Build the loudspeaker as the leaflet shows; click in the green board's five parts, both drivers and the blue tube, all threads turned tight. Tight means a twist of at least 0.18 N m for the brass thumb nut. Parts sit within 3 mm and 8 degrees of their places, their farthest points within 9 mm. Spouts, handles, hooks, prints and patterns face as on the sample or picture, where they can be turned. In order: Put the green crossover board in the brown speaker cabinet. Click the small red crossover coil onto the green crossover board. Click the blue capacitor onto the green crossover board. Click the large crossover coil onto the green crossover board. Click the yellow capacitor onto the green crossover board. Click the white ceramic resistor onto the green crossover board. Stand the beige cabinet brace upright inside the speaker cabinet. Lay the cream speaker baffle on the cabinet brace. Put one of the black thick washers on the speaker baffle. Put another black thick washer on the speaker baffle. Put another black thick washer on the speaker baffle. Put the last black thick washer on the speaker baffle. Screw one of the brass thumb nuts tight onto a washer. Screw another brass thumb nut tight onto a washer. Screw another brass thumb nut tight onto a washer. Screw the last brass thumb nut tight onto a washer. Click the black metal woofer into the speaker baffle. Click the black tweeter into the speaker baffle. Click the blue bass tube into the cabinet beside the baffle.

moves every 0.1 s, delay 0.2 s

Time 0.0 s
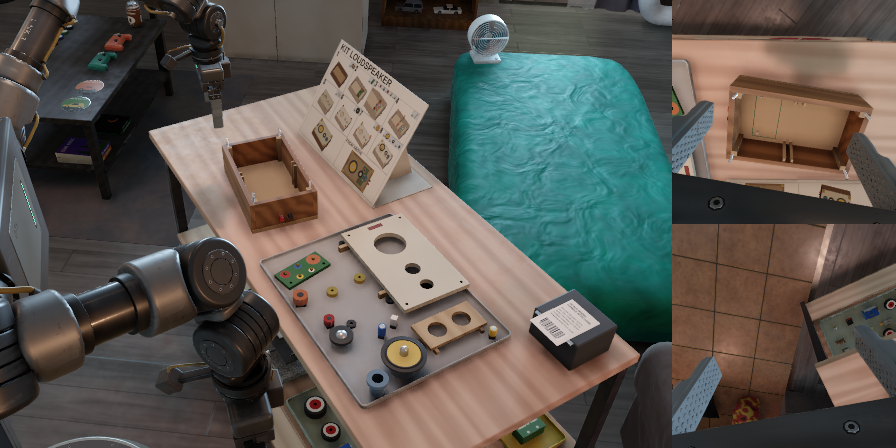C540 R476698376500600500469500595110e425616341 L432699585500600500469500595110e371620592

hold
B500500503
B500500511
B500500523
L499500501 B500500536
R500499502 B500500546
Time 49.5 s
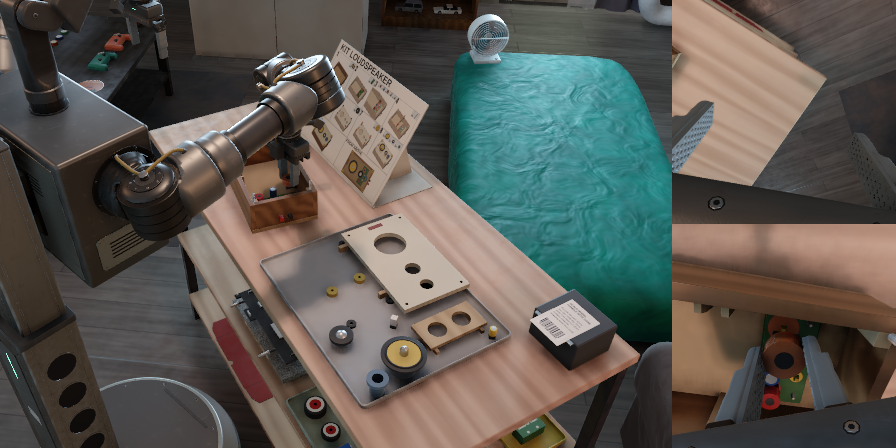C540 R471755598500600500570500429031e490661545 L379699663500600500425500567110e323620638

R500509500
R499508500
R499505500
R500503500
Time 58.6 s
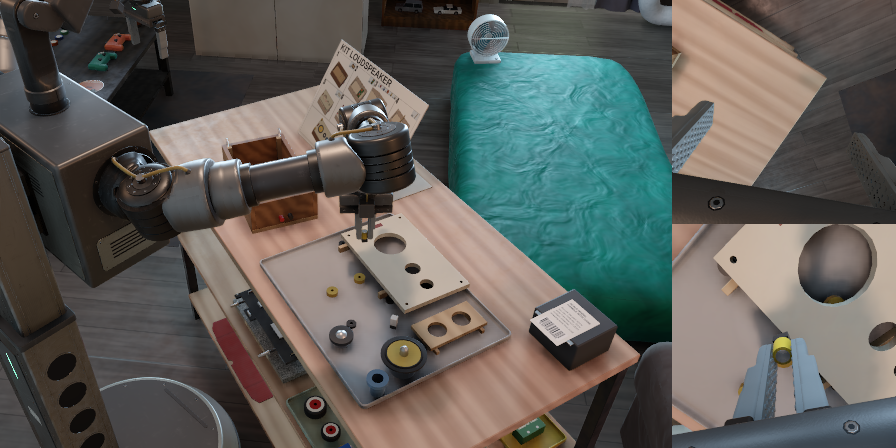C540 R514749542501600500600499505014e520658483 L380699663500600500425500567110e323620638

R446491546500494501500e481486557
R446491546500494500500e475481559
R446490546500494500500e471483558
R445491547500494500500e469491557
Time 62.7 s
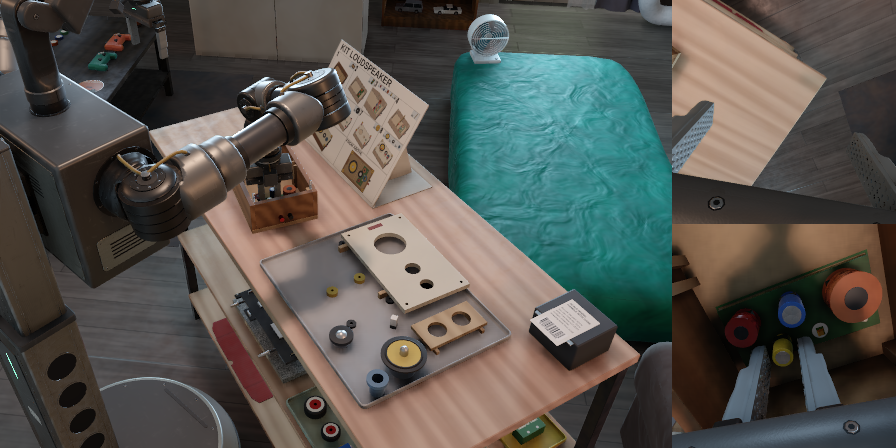C540 R460764586500600500597500525023e493666543 L380699663500600500425500567110e323620638

R501488500
R502476498
R508462489500502500500
R515456477500504500507e516464472
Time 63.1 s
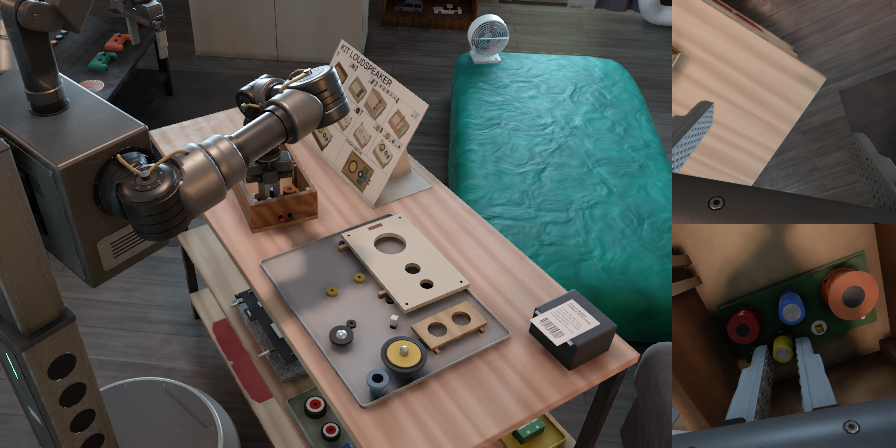C540 R460761586500600500597500525021e493664543 L380699663500600500425500567110e323620638

R527466463500507501500
R535483451500508501500
R541499444499510500500
R542506443499510500500
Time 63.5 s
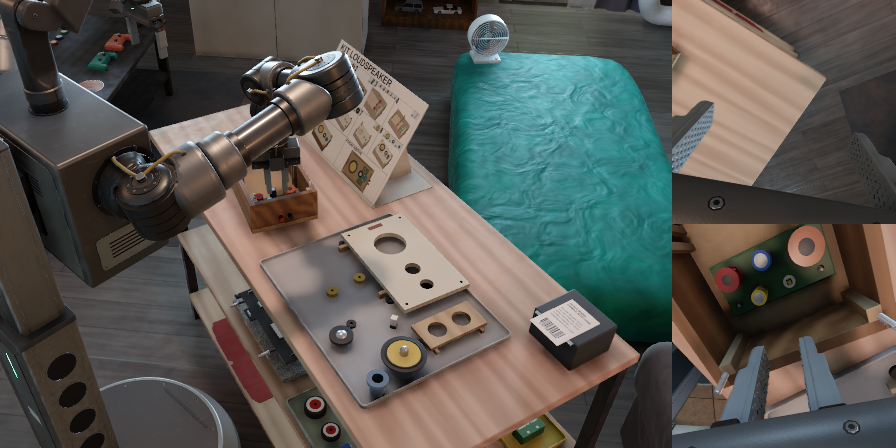C540 R468747576500600501598500519028e499653533 L379699663500600500425500567110e323620638

R542509443500510500500
R540510442500510500500e526506435
R540509442500510500500
R541509443499510500500
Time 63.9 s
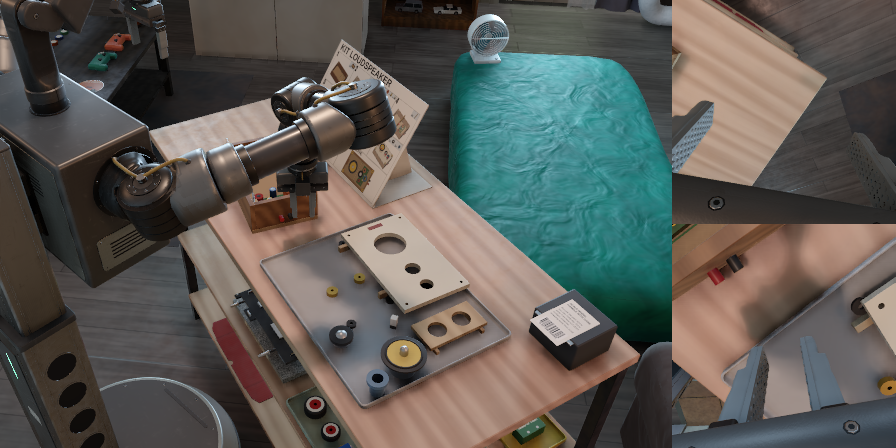C540 R484749554500600501600500506028e513654510 L380699663500600500425500567110e323620638

R542509443499510500500
R542509444500510500500
R541509444500510500500e501510433
R541509443500510500500
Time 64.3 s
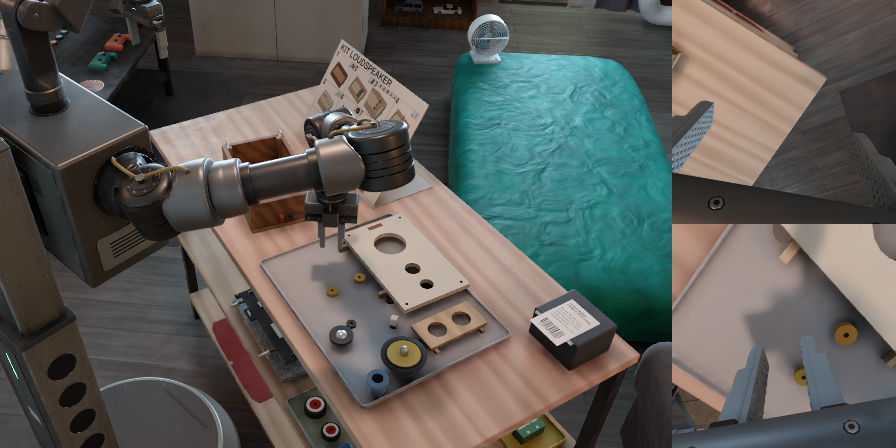C540 R501753533500600500600500492028e520657484 L380699663500600500425500567110e323620638

R541509443499510499500
R540509444499510499500
R539511446499509500500
R536513451500508500500
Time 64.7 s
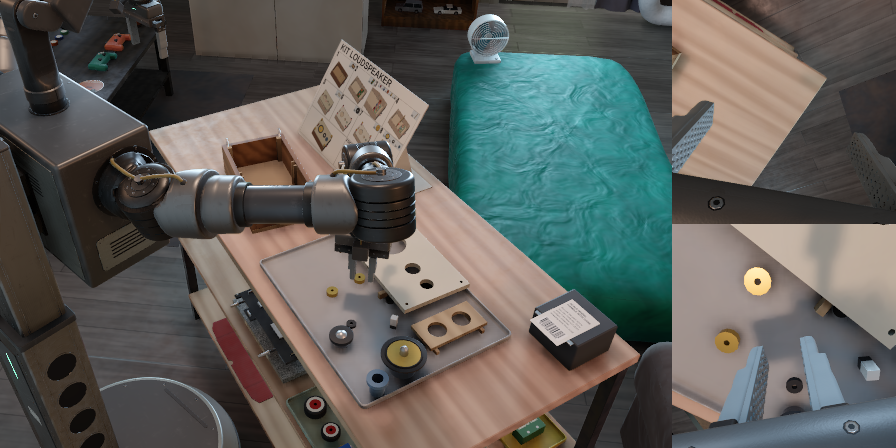C540 R518756511500600500598500479028e520662458 L379699663500600500425500567110e323620638

R527514463500506499500
R517514476500504499500
R507509490
hold
